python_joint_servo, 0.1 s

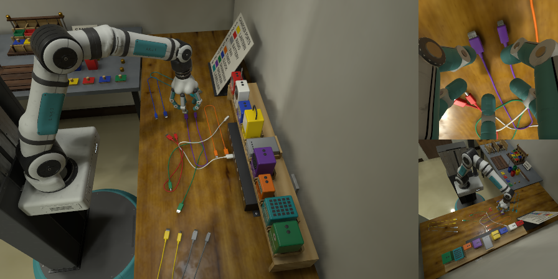R joints -33 24 95 -6 61 107, 535 286 81, 5 -8 -100, 33 -94 9, 52, tips 0 -34 147, 32 -10 147, 20 27 147, -20 27 147, -32 -10 147. Torso joints 470. Base. Camera 513 -564 906, 8 62 -78, 99 -12 1
arm.servo_j([-0.582, 0.418, 1.657, -0.106, 1.064, 1.865])
arm.gripper.move(0.052)
arm.move_thumb(0.000, -0.034, 0.147)
arm.move_index(0.032, -0.010, 0.147)
arm.move_middle(0.020, 0.027, 0.147)
arm.move_ring(-0.020, 0.027, 0.147)
arm.move_little(-0.032, -0.010, 0.147)
torso.move(0.470)
base.move(0.000, 0.000, 0.000)

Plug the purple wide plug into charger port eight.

arm.servo_j([-0.573, 0.428, 1.652, -0.082, 1.087, 2.079])
arm.move_index(0.033, -0.010, 0.146)
arm.move_middle(0.020, 0.028, 0.147)
arm.move_little(-0.033, -0.010, 0.147)
